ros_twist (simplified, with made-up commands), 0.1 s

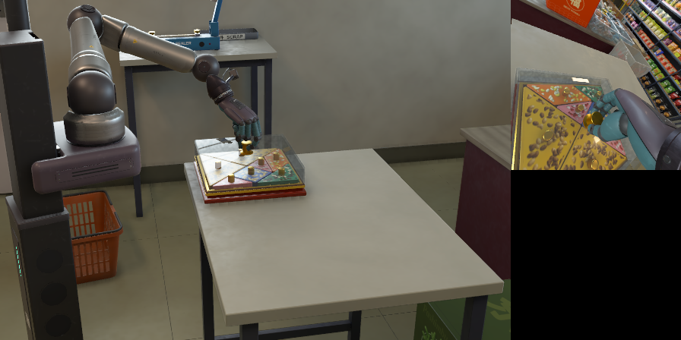R 484 36 107, 1 -1 -100, 53 -85 1, 16, tips 13 35 125, 23 66 124, 3 65 123, -10 40 66, -21 39 60. Base. Camera -332 -1574 792, 43 82 -39, 88 -47 0

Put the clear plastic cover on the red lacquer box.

twist: {linear: {x: 0.002, y: -0.002, z: -0.028}, angular: {x: 0.00, y: 0.00, z: 0.00}}
gripper: {position: 0.001}
thumb: {thumb_x: 0.000, thumb_y: 0.000, thumb_z: 0.000}
index: {index_x: 0.000, index_y: 0.000, index_z: 0.000}
middle: {middle_x: 0.000, middle_y: 0.000, middle_z: 0.000}
ring: {ring_x: 0.000, ring_y: 0.000, ring_z: 0.000}
little: {little_x: 0.000, little_y: 0.000, little_z: 0.000}
cmd_vel: {linear: {x: 0.000, y: 0.000}, angular: {z: 0.00}}
